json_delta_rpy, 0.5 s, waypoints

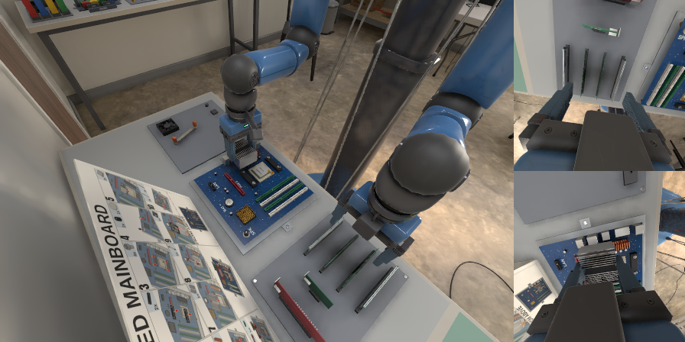R 423 -95 87, 0 -1 -100, -100 4 0, 58. L 399 262 126, 0 0 -100, 0 -100 0, 94. Base. Camera 675 271 556, -40 -47 -78, -78 62 3

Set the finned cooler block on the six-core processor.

{"right": {"position": {"x": -33.0, "y": 51.7, "z": -14.0}, "rotation": {"roll": 0.5, "pitch": 0.3, "yaw": 2.4}, "grip": 0.51}, "left": {"position": {"x": -1.0, "y": -0.3, "z": 0.6}}, "base": {"forward": -0.6, "left": -0.1, "turn_left": 0.0}}
